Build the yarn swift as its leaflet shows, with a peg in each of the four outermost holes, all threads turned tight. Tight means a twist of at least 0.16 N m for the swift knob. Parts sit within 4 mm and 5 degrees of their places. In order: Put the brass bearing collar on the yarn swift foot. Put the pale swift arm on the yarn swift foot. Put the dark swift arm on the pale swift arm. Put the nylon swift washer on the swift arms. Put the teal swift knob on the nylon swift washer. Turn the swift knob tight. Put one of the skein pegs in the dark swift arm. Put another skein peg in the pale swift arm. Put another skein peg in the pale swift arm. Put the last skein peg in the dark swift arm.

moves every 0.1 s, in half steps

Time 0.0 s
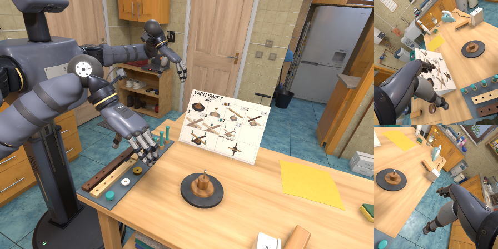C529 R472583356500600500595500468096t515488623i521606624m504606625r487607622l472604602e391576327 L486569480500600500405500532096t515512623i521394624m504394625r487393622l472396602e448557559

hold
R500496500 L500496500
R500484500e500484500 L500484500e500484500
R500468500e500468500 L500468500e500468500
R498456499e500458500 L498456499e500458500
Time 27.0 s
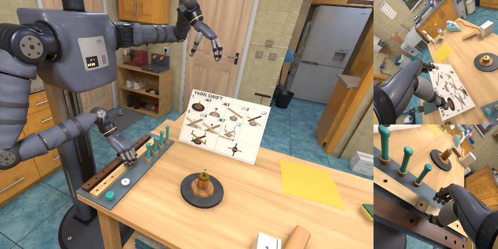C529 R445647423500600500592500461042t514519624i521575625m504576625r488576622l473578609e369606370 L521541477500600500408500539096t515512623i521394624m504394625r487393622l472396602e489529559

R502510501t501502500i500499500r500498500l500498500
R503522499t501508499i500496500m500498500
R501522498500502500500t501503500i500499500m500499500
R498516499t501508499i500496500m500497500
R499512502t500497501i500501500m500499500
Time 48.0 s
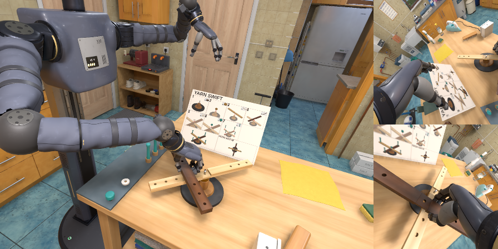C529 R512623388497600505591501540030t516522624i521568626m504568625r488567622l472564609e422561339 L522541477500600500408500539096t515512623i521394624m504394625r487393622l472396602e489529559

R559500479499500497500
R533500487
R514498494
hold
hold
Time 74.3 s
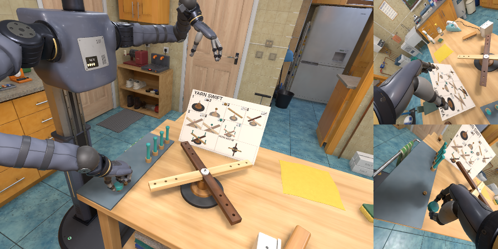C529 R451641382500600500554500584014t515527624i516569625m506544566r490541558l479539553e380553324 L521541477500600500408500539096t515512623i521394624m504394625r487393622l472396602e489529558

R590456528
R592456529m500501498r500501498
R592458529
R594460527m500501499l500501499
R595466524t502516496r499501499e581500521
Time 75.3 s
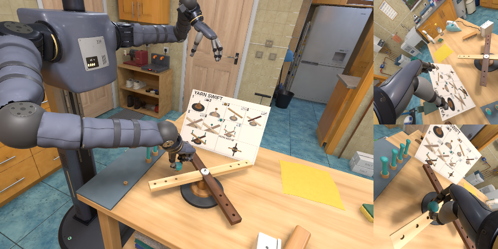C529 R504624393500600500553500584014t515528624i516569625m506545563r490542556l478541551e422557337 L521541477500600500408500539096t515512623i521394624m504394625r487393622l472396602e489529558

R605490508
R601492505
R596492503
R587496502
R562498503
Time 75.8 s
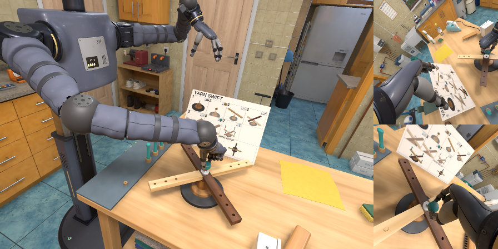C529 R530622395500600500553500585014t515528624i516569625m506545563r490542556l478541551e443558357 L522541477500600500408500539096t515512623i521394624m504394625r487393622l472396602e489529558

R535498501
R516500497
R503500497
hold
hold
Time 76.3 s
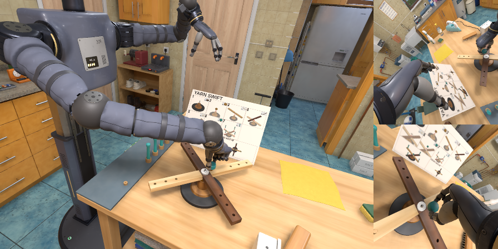C529 R533622395500600500554500584014t515528624i516569625m506545563r490542556l478541551e447558362 L521541477500600500408500539096t515512623i521394624m504394625r487393622l472396602e489529558

hold
hold
hold
hold
R487502508
R476504516e484498476
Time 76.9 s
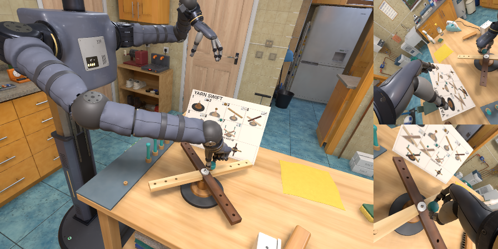C529 R532622395500600500554500584014t515528624i516569625m506545563r490542556l478541551e446558361 L522541477500600500408500539096t515512623i521394624m504394625r487393622l472396602e489529558

R477508514
R485508508
R492510504
R497508503
R499510502
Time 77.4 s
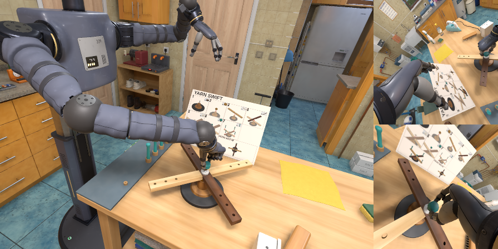C529 R529625398500600500554500584014t515528624i516569625m506545563r490542556l478541551e443559358 L521541477500600500408500539096t515512623i521394624m504394625r487393622l472396602e489529559

R500510500
R500506500
hold
hold
R499500504500504500500
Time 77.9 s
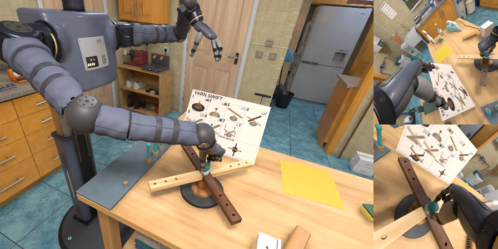C529 R529626398500600500554500584014t515527624i516569625m506545563r490542556l478541551e443560359 L521541477500600500408500539096t515512623i521394624m504394625r487393622l472396602e489529559

R500500506500512500500
R500500506500532500500
R501500504499552502500
R501500504500560500500e487468469
R499500504500562500500e491476476
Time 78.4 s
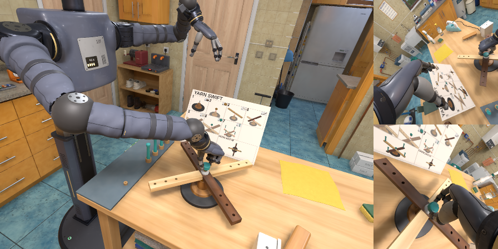C529 R529626398500600499582501557015t514527624i516568625m506545563r490542556l478541551e441556353 L521541477500600500408500539096t515512623i521394624m504394625r487393622l472396602e489529559

R498500506502562501500e487504488
R501500504500562500500e482532498
R500500506500566500500e483558514
R501500504501582498500t505517495r500501500l500501500e489566528
R501500504501598498500
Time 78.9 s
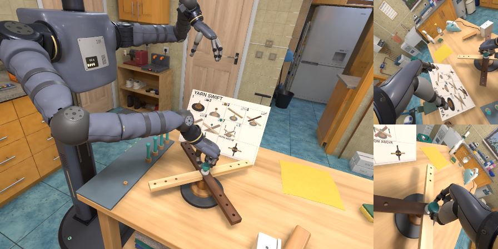C529 R529626398500600501600500493015t513527624i516568625m506545563r490543556l478542551e437565354 L521541477500600500408500539096t515512623i521394624m504394625r487393622l472396602e489529558

R501500504498604499500
R503500505498606499500e542516572
R503500503498608499500
R501500503498598499500t504512497i501490497
R501500504498566499500t501504499i500497499e531498562
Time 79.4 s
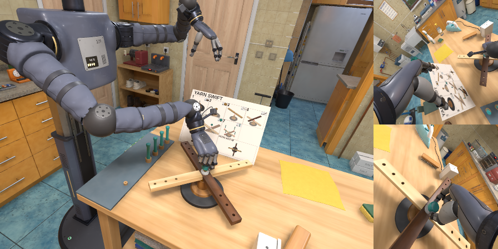C529 R529626398501600500555500416015t514527624i516569625m506545563r490543556l478542551e446571373 L521541477500600500408500539096t515512623i521394624m504394625r487393622l472396602e489529558

R501500503499522502500t500499500i500501500
R502500501499464502500t500497500i500502500
R500500500500418500500t501496500i501503500
R499500497500400500500
R497500497500396500500t500496500i500501500m500500501r500499501l500500501e460478420
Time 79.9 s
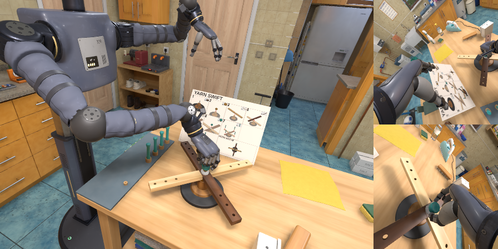C529 R529626399499600499590500456021t514523624i516573625m506545563r490543556l478542551e442570364 L521541477500600500408500539096t515512623i521394624m504394625r487393622l472396602e489529559

R498500499500398500500t501497500m500499505r500498503l501498503
R500498500501402498500m500498507r500497505l501498506e477466447
R500498500503412499500m500499508r500499506l501499503
R501498498502426501500m500500506l501498503e500470481
R501498498502432501500i499501500r500501504l501499503
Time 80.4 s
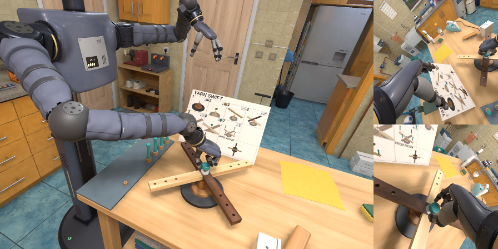C529 R528626399499600499593501535022t515521624i516573625m506543572r490541563l479539556e438562353 L521541477500600500408500539096t515512623i521394624m504394625r487393622l472396602e489529559

R501498496501434498500m500500502r500500502
R503498499501434498500r500500502
R500500500500432500500t500502500i500499500m500500501r500499502l500500502
R500500500500428500500t500504500i500496500l500500501
R500500500500422500500
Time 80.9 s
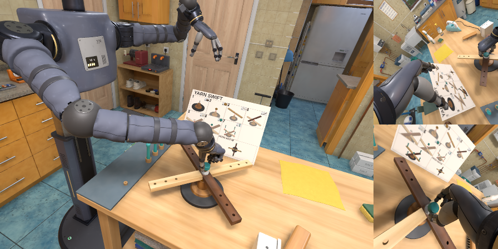C529 R529626398500600499553501585020t515523624i515572625m506543574r490540566l479539559e442562358 L521541477500600500408500539096t515512623i521394624m504394625r487393622l472396602e489529559

R500500500500428500500t500504500
R501498503500452500500t500499500i500497500
R499500502500478500500i500497500
R500498500500492500500t500499500i500497500
Rt500504500i500499500
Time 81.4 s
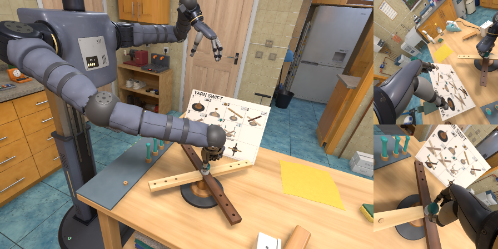C529 R529626399500600500525500597019t515522624i515568625m506543574r490540566l479539559e450561370 L521541477500600500408500539096t515512623i521394624m504394625r487393622l472396602e489529558

R501500498t501510499i501494499m500500498r500501498l500500498
Rt501516497i502488497m500500497r500500497l501500497
R500500500498502499500t501517496i502486496m500500497
R498500499498506499500t501518495i502484495m500500497r500500497l501501497
R499500497500520500500i502485496m500500497r500500497
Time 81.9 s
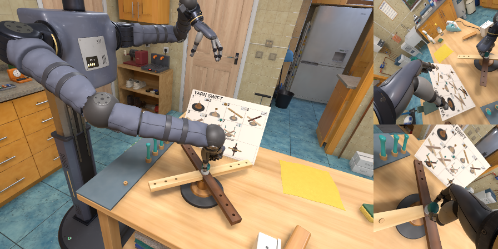C529 R529626398500600499529501596015t515525624i516566625m506543570r490540562l479540556e449561369 L522541477500600500408500539096t515512623i521394624m504394625r487393622l472396602e489529559

R499500497500550500500m500500497l500500498e462506440
R499500497500574500500m500500497r500500497l500500498
R499500497501578498500m500500497l500500498
R498500499501574498500
R498500499502570501500t503516496m500500497r500501497l500501498e476498469
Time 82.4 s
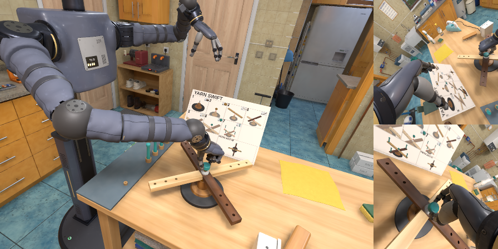C529 R529626398500600500581500559014t514526624i516567625m506543566r490540559l479540553e439561354 L521541477500600500408500539096t515512623i521394624m504394625r487393622l472396602e489529559

R498500499502570501500e481514486
R498500499500570500500
R498502499497574501500t504516496m500501499r500501499l500501499
R500502500497584501500
R500500500498594499500
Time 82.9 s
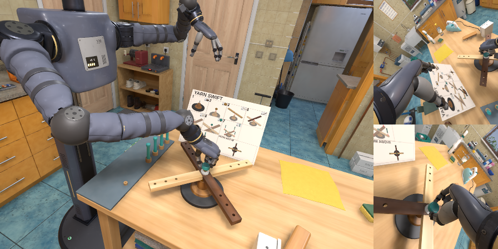C529 R529626398500600500600500492015t514526624i516568625m506544563r490542557l478542551e437565354 L521541477500600500408500539096t515512623i521394624m504394625r487393622l472396602e489529559

R500500500498600499500m500501499r499501499
R500500500499604502500e539522571
R500500500499606502500
R500500500497602501500t503513497i501487496
R497500501497572501500t501505499i500495499
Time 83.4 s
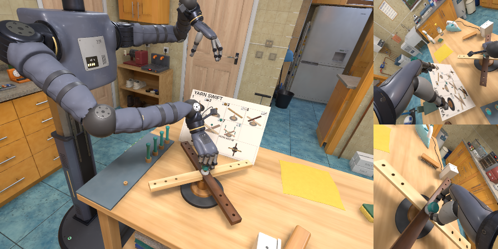C529 R529626398501600501554500416015t515526624i516567625m506545562r489542556l478542551e446571373 L521541477500600500408500539096t515512623i521394624m504394625r487393622l472396602e489529558

Rt500499500i500501500
R498502499499474502500t500498500i501502500e493494477
R498502499499424502500t501497500i501503500
R497500497499400502500t500496500i500503500
R497498497500396500500i500502500e459482418
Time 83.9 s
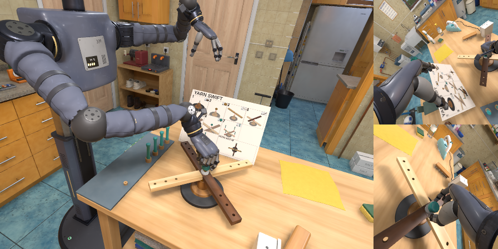C529 R528626398500600500587500451021t515522624i516572625m506545562r489542556l478542551e442570365 L521541477500600500408500539096t515512623i521394624m504394625r487393622l472396602e489529559

R500498500500398500500m500499502r500499501l500500501
R500500500500400500500m500499505r500499504l500499504
R500500500500410500500i499501500m500498507l500499503e490460459
R501498496500422500500m500499507r500499507l501498505
R503496497503430499500m500500506l501500503
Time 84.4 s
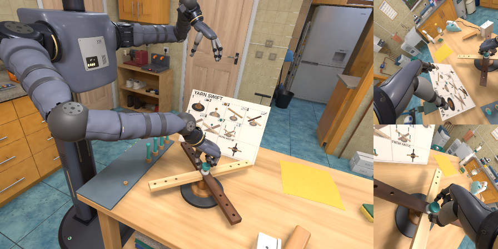C529 R528626398499600499595501532022t514521624i515573625m506543570r490541562l478540556e437562352 L521541477500600500408500539096t515512623i521394624m504394625r487393622l472396602e489529559

R501498496503432499500m500501504r500499505l500500503
R503498497500434500500m500500503l500500502
R503498499500434500500t501501500m500500502r500500502l501499503
R500500500500428500500t501505500i500495500l501499502
R500500500500420500500
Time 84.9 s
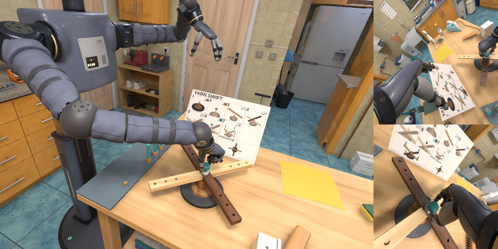C529 R529626398500600499556501583019t515523624i515571625m506543574r490540566l479539559e441562357 L521541477500600500408500539096t515512623i521394624m504394625r487393622l472396602e489529558

R501500503500422500500t500504500i500495500
R499500502500448500500t499500500i500498500
R499500502500482500500t500505499i501494499m500500499r500500499l500500499
R501500498500526500500t501512497i502488497m500500497r500500497l500500497
R499500497498560499500t501517495i502484495l501500497e456508434
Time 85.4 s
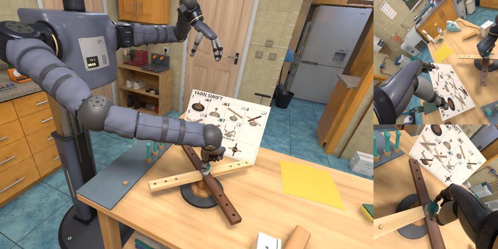C529 R529626398499600499542501591015t515525624i516567625m507543572r490540564l478539558e447562366 L522541477500600500408500539096t515512623i521394624m504394625r487393622l472396602e489529558

R497500497498574499500i501486496m500500497r500500497
R498500499501574498500t502517496i501484496m500500497r500500497l501501498
R498500499503572499500m500500497l501501498
R497500501503570499500m500500497r500500497l500500498e477502474
R499500502500570500500i503483495m500500497r500500497l500500498e482516490
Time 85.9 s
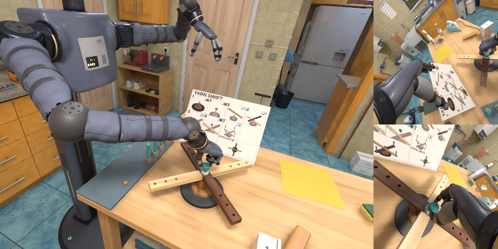C529 R529626398500600500589500545014t514526624i515568625m507543568r490540561l479540554e438562353 L522541477500600500408500539096t515512623i521394624m504394625r487393622l472396602e489529559

R500500500500570500500t503515496i503484495m500500497l500500498
R500500500500574500500i502485496m500500497r500501497l500501498
R499500502500586500500
R499500502500596500500t503516496i502484495m500501498l500501498
R500500500500600500500e530524558
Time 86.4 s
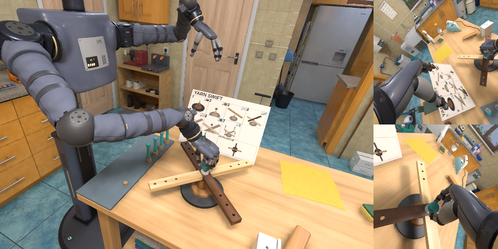C529 R529626398501600501595500469015t514526624i515568625m507544564r490541557l478541551e438569358 L521541477500600500408500539096t515512623i521394624m504394625r487393622l472396602e489529558

R500500500499604502500m500501498r500501499l500501499
R499500502499606502500
R499500502497596501500t502511497i501490497
R499500502497562501500t501503500i500498500m500500501r500499500e531496560
R497500501499514502500t501499500i500501500l500499500
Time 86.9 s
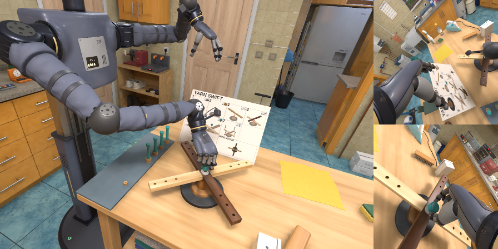C529 R529626398501600500548499412016t514525624i516569625m507545563r490541557l478542551e447572377 L522542477500600500408500539096t515512623i521394624m504394625r487393622l472396602e489529558

R498500499499456502500t501497500i500502500
R499500497499414502500t501496500i501503500
R497500497499398502500i500502500e457486415
R498500499500396500500t500497500m500499502r500500502l501500501
R499500502502398501500i499501500m500499505l501499503
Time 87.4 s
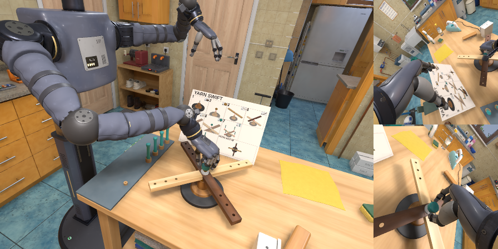C529 R529627398500600499597500474022t515521624i516572625m507544565r490540558l478541551e439569360 L521541477500600500408500539096t515512623i521394624m504394625r487393622l472396602e489529559

R499502502502402501500i499501500m500499507r500501505e479464447
R500498500502414501500m500500506r500500504l500499506
R501498498502426501500i500501500m500500505
R501500498503432499500m500500504r500500502
R501498496501432498500r500500502l500500502
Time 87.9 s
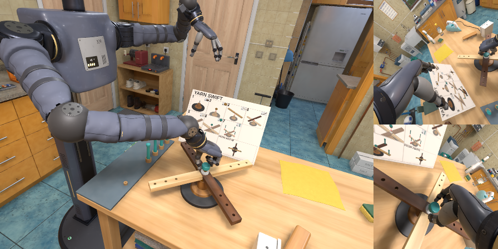C529 R528627398500600499588500547023t515520624i515573625m507543573r490541563l478540558e437562353 L521541477500600500408500539096t515512623i521394624m504394625r487393622l472396602e489529559

R501498498500432500500
R500500500500432500500t501503500i500497500r500500503l501499502
R502500501500426500500t501505500i500495500
R502500501500420500500
R499498502500430500500t500504500i500495500
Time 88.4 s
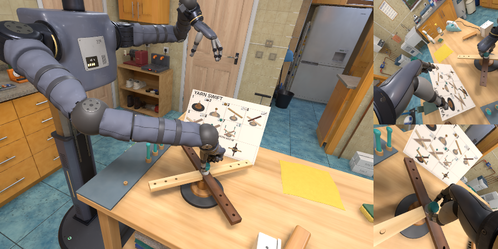C529 R529627398500600500539500592017t516524624i515570626m507543574r490540566l479539560e445563363 L521541477500600500408500539096t515512623i521394624m504394625r487393622l472396602e489529558

R499500502500456500500t500501500i500497500
R500500500500480500500t500507498i501492498m500500498r500500499l500501498
R498500499500492500500t500515496i502487496m500500497r500500497l501500497
Rm500500497l501500497
Rt499508498i501493498m500500497r500500497l501500497
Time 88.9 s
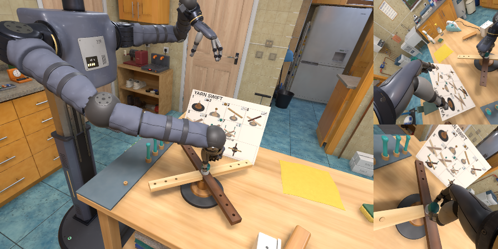C529 R529627398500600500525500597015t516525624i516567625m507543571r490540563l479539557e450561371 L521541477500600500408500539096t515512623i521394624m504394625r487393622l472396602e489529558

Rt499506499i500495499m500500497r500500497
R500498500500502500500m500500497l500500497
R500498500500506500500m500500497r500500497
R501500498500522500500i501494499m500500497l500500498e481502467
R501500498498552499500
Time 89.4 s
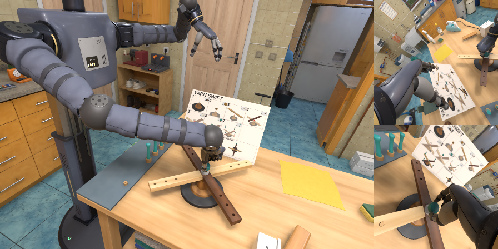C529 R529627398500600499537501593016t515525624i515568625m507544566r491540559l479539554e448562367 L522542477500600500408500539096t515512623i521394624m504394625r487393622l472396602e489529559

R501500498498574499500m500500497r499501498l500501499
R499500497501578498500t501508499i501492499m500501498l500501499
R498500499503574499500t501510498i501491498l500501499
R497500501503570499500t502511498i501488497m500501499r500501498l500501499e475500471
R499500502502570501500t502512497i501486496m500501499l500501499e479514487
